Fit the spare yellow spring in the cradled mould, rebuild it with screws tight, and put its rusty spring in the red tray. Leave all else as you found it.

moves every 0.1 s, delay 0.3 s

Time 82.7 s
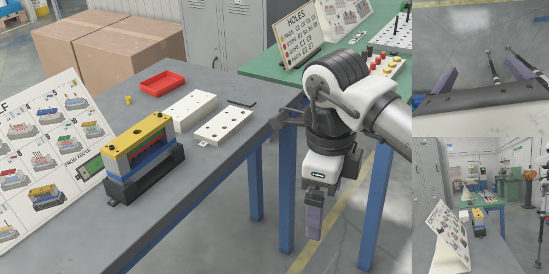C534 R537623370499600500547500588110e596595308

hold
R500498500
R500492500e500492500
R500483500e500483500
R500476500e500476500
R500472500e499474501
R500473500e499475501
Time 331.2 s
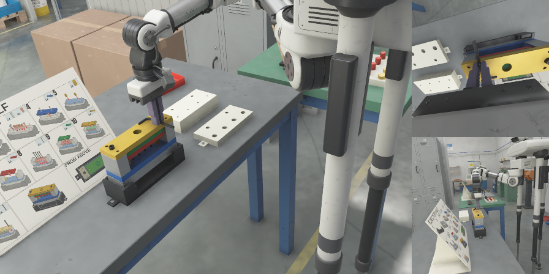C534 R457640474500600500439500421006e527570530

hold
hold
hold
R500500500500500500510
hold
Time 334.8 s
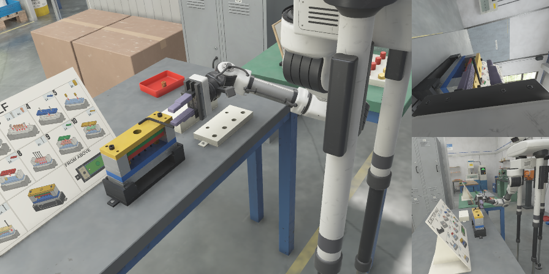C534 R467635471439505421498400496030e586659496

R499505498
R497509496
R494510492e496506495
R491508488e494506496
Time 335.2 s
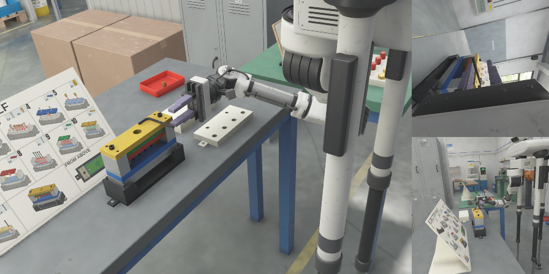C534 R467635471439500421501400499030e586661494

R491504487e494504498
R492501489e495502500
R496500494
hold
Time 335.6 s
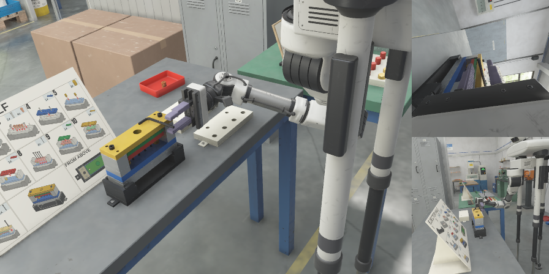C534 R464639468439500421501400499030e584663492

R500500500
R500500500500500500470
hold
hold
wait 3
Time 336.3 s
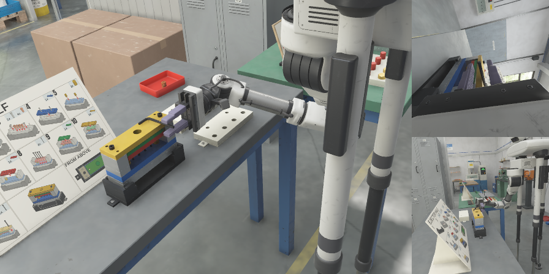C534 R462639466439500421501400499030e583663492

hold
hold
hold
hold
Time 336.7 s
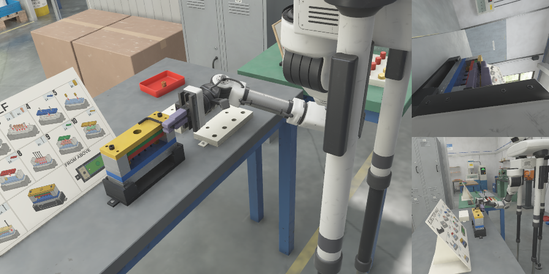C534 R462639466439500421501400499005e583663492

R500493500
R500485500
R501480501504498500500
R502481503509494501500
R504488506518488501500
R505496509525484502500
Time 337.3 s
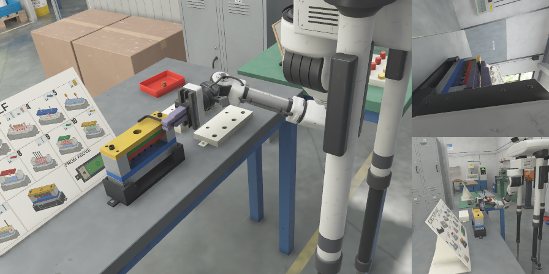C534 R462636466439500421501400499005e582662494

R506500512530481503500
R507500513532479503500
R507499515532479502500
R507500516532479502500
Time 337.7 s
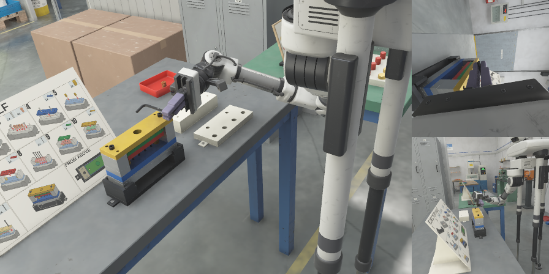C534 R464631468451519415503403476005e576652509

R506500516532479503500
R506499517532479503500
R506498518532480502500
R505498520532480502500
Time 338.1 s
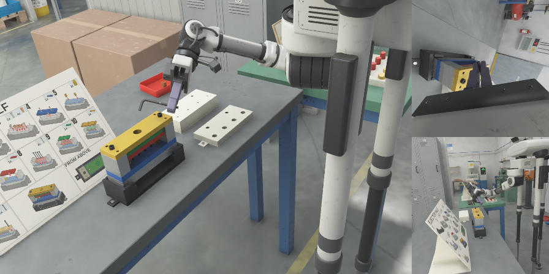C534 R467631473475556421518423439005e565631526

R504497520532479503500
R504496520532479503500e483447506
R504496519531480502500e488442503
R503496518528482502500e489449499
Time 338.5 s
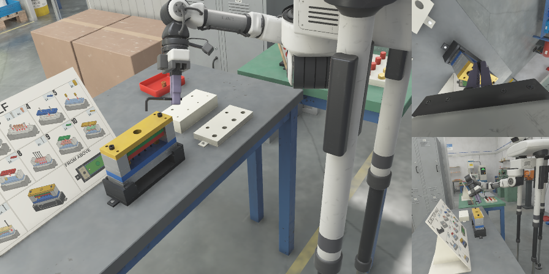C534 R469631481493586450540456419005e555610534

R501500513520488501500e492473499
R500505507511493501500e495490499
R500506503
hold
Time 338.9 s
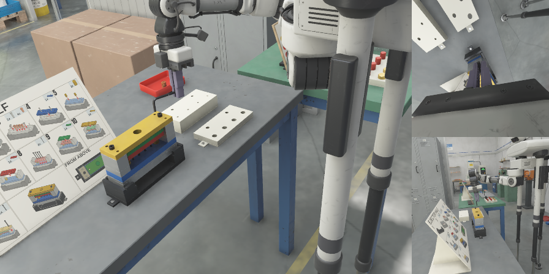C534 R471629489500600490564492423005e549589536

hold
hold
hold
R500500502
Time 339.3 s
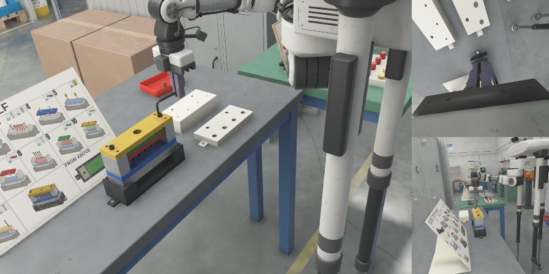C534 R471631491500600500568500427005e548586536

R500501504500501500500
R500502505
R500502505
R500502506500501500500
R500502506
R500502505500501500500
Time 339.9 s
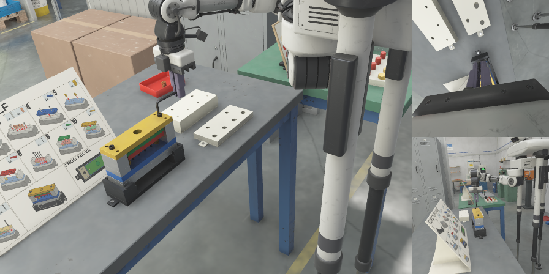C534 R471631492500600500568500426005e549587536

R500502503
R500502502
R500502501
R500502500
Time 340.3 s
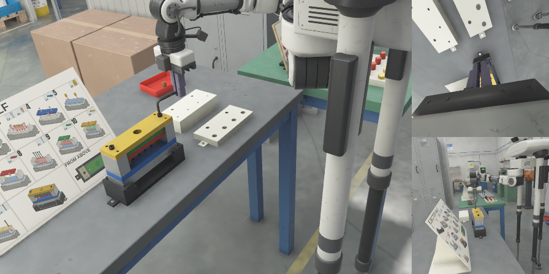C534 R471632494500600500567500426005e550587536

R500503500
R500503500
R500503500
R500500500
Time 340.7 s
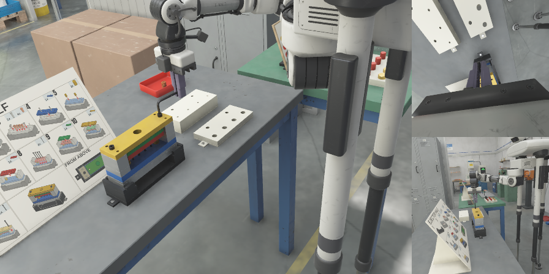C534 R471633495500600500567500425005e551588536

hold
hold
hold
hold
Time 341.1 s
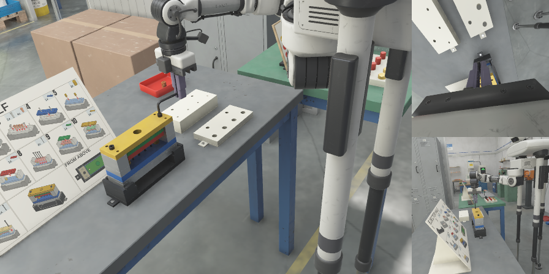C534 R471634495500600500567500425005e551588536

hold
R500500501
R500501501500501500500
R502501499500504500500
R503501497500507500500
R504501496501509500500
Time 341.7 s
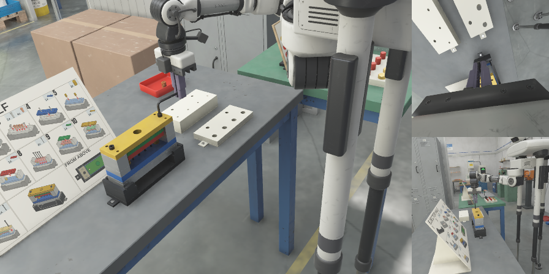C534 R471634495500600500567500425005e551588536

R504501496501509500500
R503501496500509500500
R503500495500509499500
R503500495500510499500
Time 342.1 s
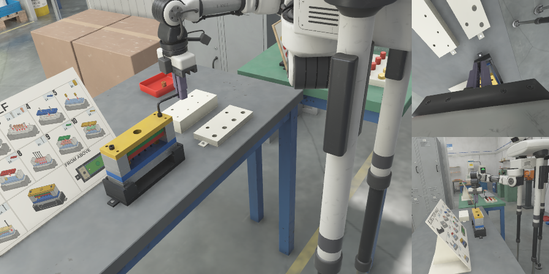C534 R472634493500600500559500419005e551588536

R503501495500509500500
R503501495500509500500
R503501495500509500500
R502501495500509500500
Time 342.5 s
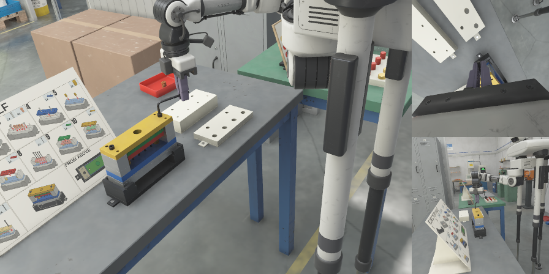C534 R474634491500600500548500412005e551586536

R502501495500508500500
R500501500500501500500
R498500504500494499500
R498500504500493499500
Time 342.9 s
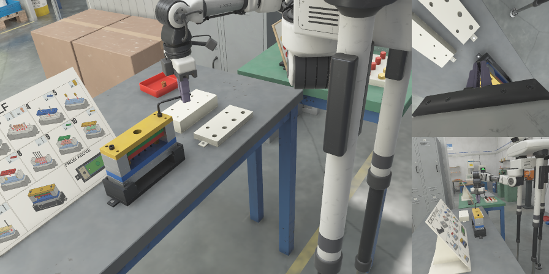C534 R475634490500600500538500408005e552586535

hold
hold
hold
hold
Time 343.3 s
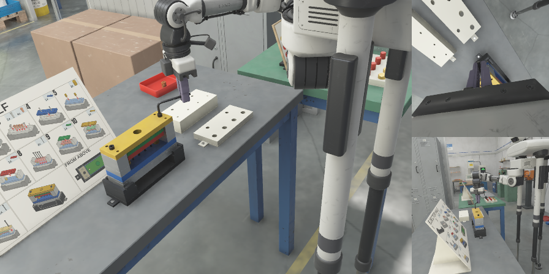C534 R474634490501600500541500409005e552586535

R500501500
hold
R500502500
hold
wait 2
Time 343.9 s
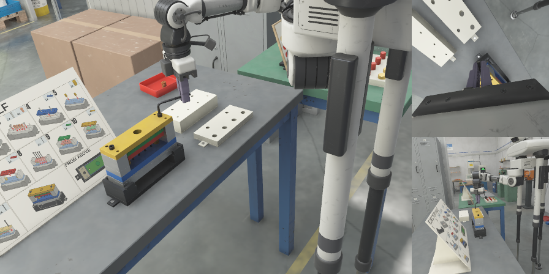C534 R474634490500600500542500409005e552586535

R501500498500504500500
R502500495500508500500
R503500492500513500500
R503500490500517500500
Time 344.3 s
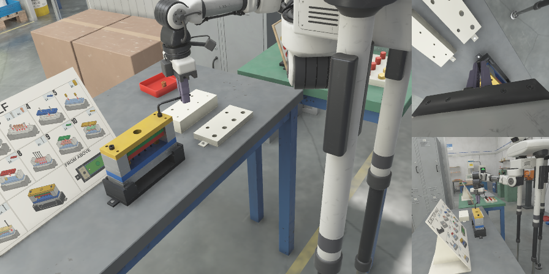C534 R474635490500600500542500409005e552586535

R504500488500519501500
R503500488499519501500
R502500487499519500500e495498500
R501500487499519500500
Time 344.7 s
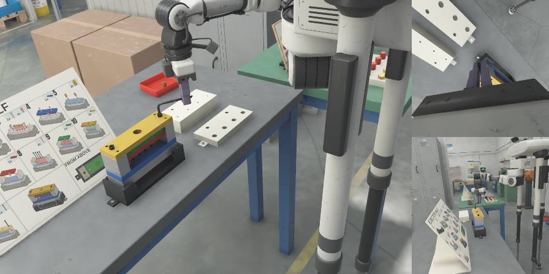C534 R475635487501600500526500404005e551584535

R500500487500519500500
R499500488499519500500
R499500487499520501500
R498500487499520501500
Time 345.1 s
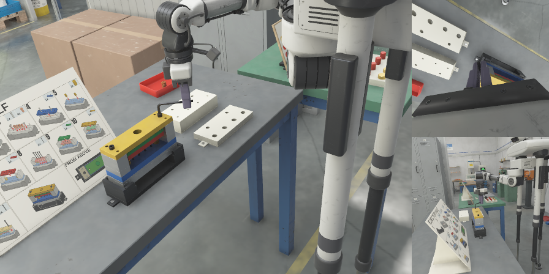C534 R476635482500600500500500400005e549582535

R497500487500520501500
R495500487500520500500
R495501487500520501500
R494500488499520501500
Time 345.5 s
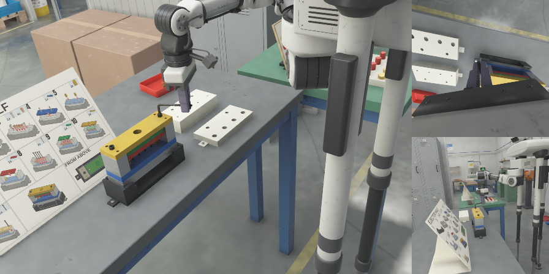C534 R476635478500600500477500403005e546579535

R493500488499520501500
R492500489499520501500e486496496
R492501491500516501500
R494501493500512501500
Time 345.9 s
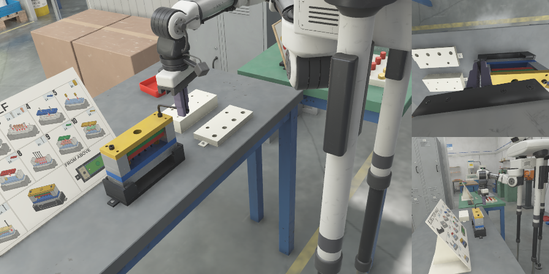C534 R474635473500600500450500414005e541575534

R495500496499508501500
hold
hold
hold
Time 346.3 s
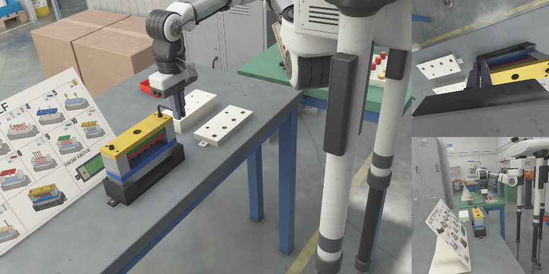C534 R472635470500600500433500426005e536573533

R496501497500505501500
R495501495500508501500
R493501494500512501500
R491501492500515501500
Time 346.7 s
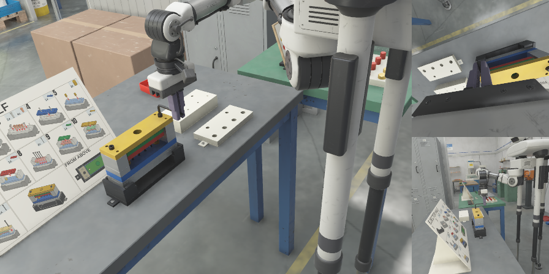C534 R471635469500600499431500428005e536573533

R491501493500514501500
R492500495499511501500
R494500496499507501500
hold
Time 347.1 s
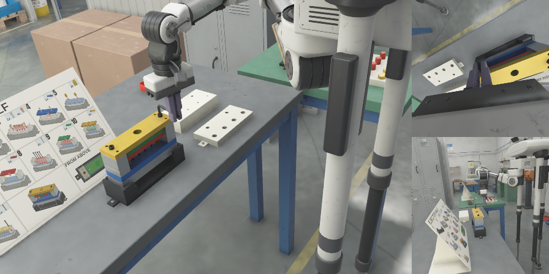C534 R469635467500600500420500440005e533571532

hold
hold
R499501500500497501500
R502501502500492501500
R503501503500490501500
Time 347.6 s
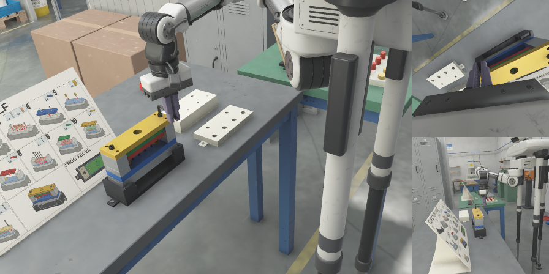C534 R468635467501600500417500445005e531570531

R503500504499491500500
R502500503499494500500
hold
R499500500501500500500
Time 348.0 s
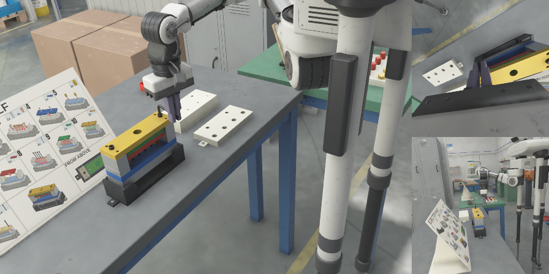C534 R469635467500600500422500437005e533571532

R499499500500501500500
R500497501500500500500
R501497502500498501500
R501496501
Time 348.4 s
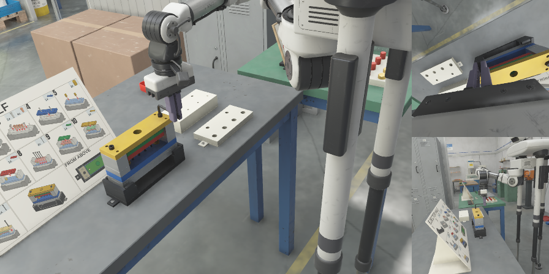C534 R470635468500600499424500435005e534572532

R499495500501500500500
R499496500
hold
hold
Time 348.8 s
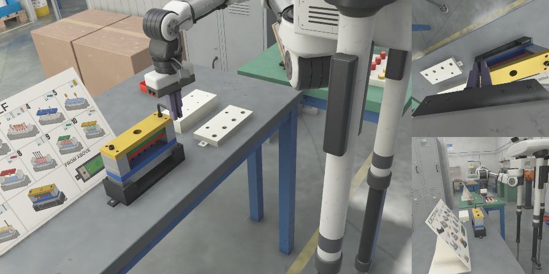C534 R470633468499600499425499434005e535572532

R499493500500499500500
R497487500500495500500
R491489500500484500500
R485496500500473500500e485511499
R481500500500466500500e481515499
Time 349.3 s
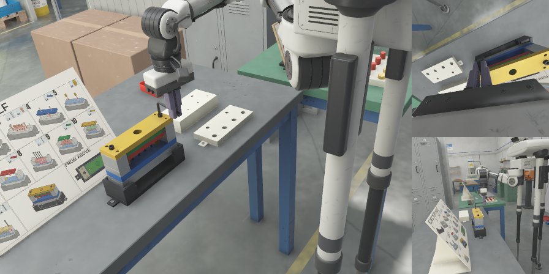C534 R470632468500600499425500434005e534570532

R479500500500464500500e480514498
R478500500500463500500
R479501500500462501500
R479501500500462501500
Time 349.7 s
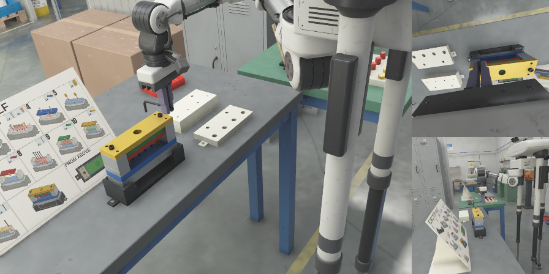C534 R464629468500600499450500413005e529573531

R479500500501462501500
R478499500501462500500
R478500500500462500500
R479500500500462500500
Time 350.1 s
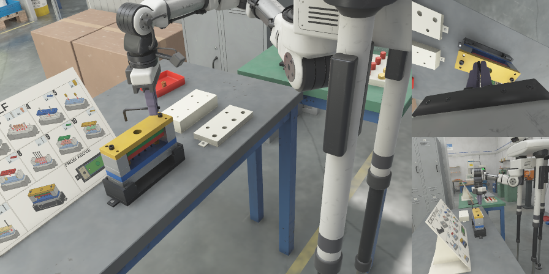C534 R456629469500600499501499400005e522578530

R479500500500463500500
R479500500500464500500
R482501500500468500500
R489504500500478501500
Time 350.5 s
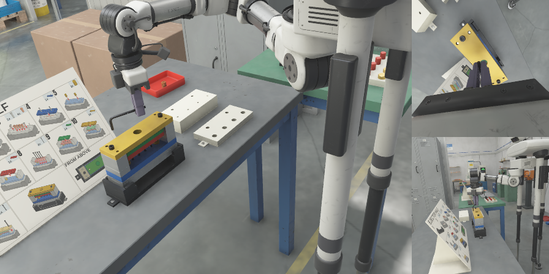C534 R447629469500600500552500414005e514581528

R494507500500488501500
R498506500500495501500
R499502500500498500500
hold
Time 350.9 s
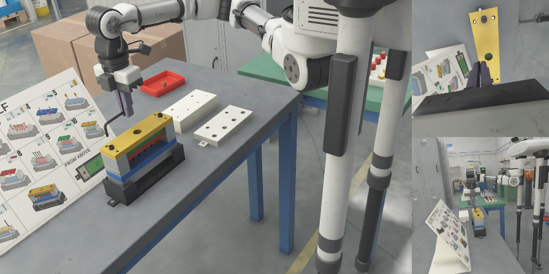C534 R440629469500600500581500442005e509583526

hold
hold
R501500498
R501501496500499500500
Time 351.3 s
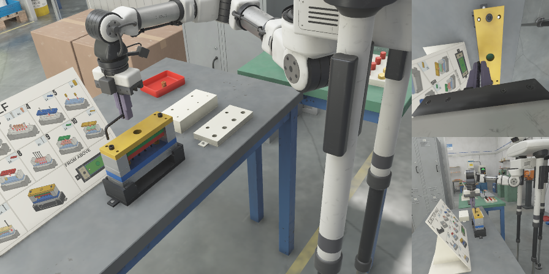C534 R439631469500600500585500448005e509584526

R502502495
R502502495500498500500
R503501495e498503499
R502501495500499500500e497505499
R502502496500499500500e498502499
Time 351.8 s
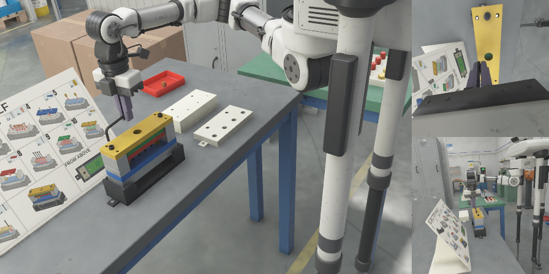C534 R440632468500600500586500449005e508584526

R501503497e498502499
R501503498e499500499
R501502499e499500499
R501502500e499501499
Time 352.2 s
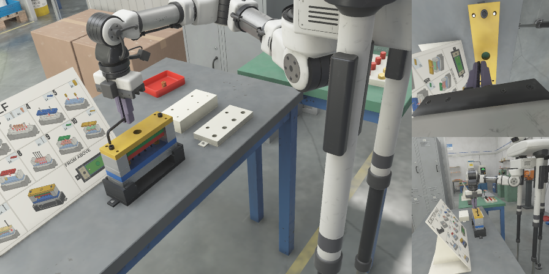C534 R441633466500600500587500451005e507585526

R500502500
R500503500
R500500500
hold
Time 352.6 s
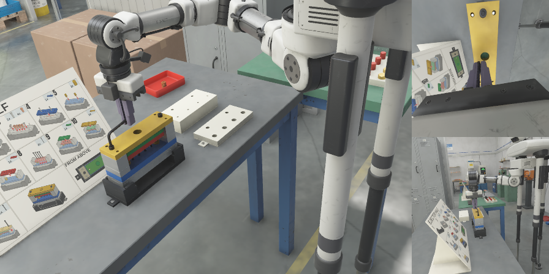C534 R441633465500600500587500451005e507586526

hold
hold
hold
hold
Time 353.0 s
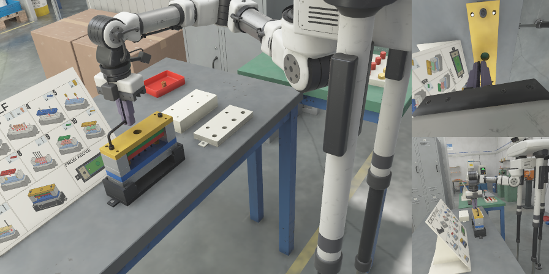C534 R441634465500600500587500451005e507586526

R500501500
hold
R502501499500503499500
R504501498500507499500
R505501497501509500500
R505501497501509500500
R505501497500509500500
R504501497500509499500
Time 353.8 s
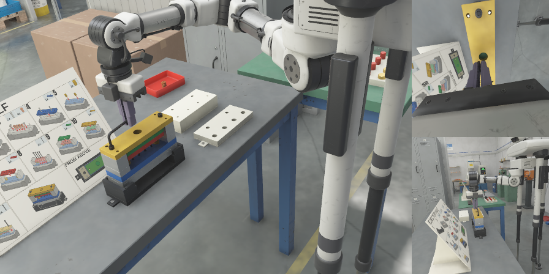C534 R442634465500600500584500446005e507586526

R504501497500509499500
R505500496500509500500
R504500496500509500500
R504500496500509500500
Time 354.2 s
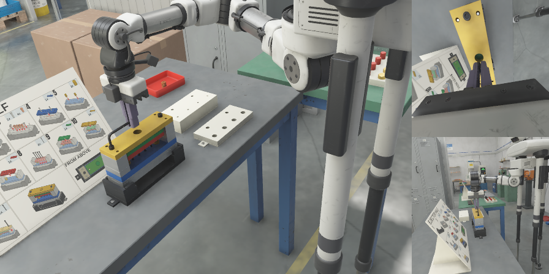C534 R444634463500600500576500435005e508585526

R504500496500509500500
R504500496500508500500
R501500499500501500500
R497500503500494500500
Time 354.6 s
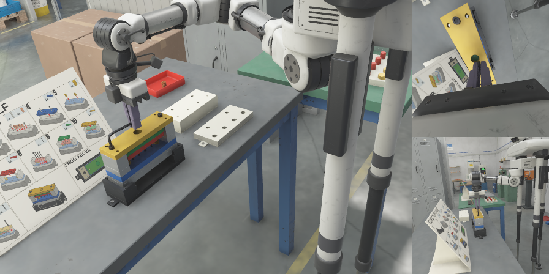C534 R445634462501600500569500427005e508584526

R497500503500493500500
hold
hold
R500500500
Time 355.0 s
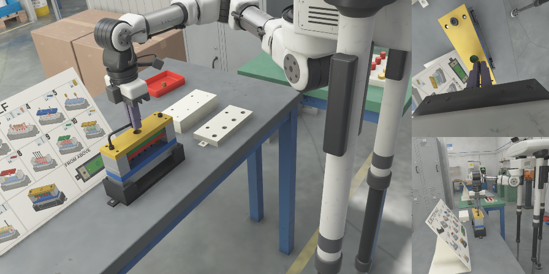C534 R445634462500600500568500427005e508584526

hold
R500501500
R500502500
R500502500
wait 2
